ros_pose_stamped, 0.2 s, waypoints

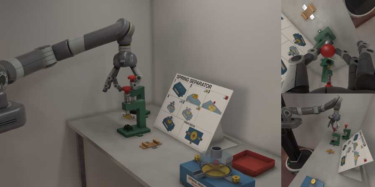R 676 -137 1059, 0 0 -100, -52 85 0, 42, tips 0 -34 176, 30 98 176, 0 31 178, -30 98 176. Base. Camera -626 -1369 1528, 72 64 -27, 65 -76 -3
pose: {position: {x: 0.6760, y: -0.1368, z: 1.0590}, orientation: {x: -0.273, y: 0.962, z: -0.001, w: 0.001}}
gripper: {position: 0.0421}
thumb: {thumb_x: 0.0000, thumb_y: -0.0344, thumb_z: 0.1755}
index: {index_x: 0.0303, index_y: 0.0980, index_z: 0.1756}
middle: {middle_x: 0.0000, middle_y: 0.0311, middle_z: 0.1781}
ring: {ring_x: -0.0303, ring_y: 0.0978, ring_z: 0.1757}
base: {forward: 0.0000, left: 0.0000, turn_left: 0.000}

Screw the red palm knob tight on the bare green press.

pose: {position: {x: 0.6760, y: -0.1361, z: 1.0588}, orientation: {x: -0.082, y: 0.997, z: -0.002, w: 0.001}}
gripper: {position: 0.0273}
thumb: {thumb_x: 0.0000, thumb_y: -0.0270, thumb_z: 0.1741}
index: {index_x: 0.0303, index_y: 0.0979, index_z: 0.1757}
middle: {middle_x: 0.0000, middle_y: 0.0199, middle_z: 0.1753}
ring: {ring_x: -0.0303, ring_y: 0.0977, ring_z: 0.1758}
base: {forward: -0.0001, left: 0.0000, turn_left: 0.000}
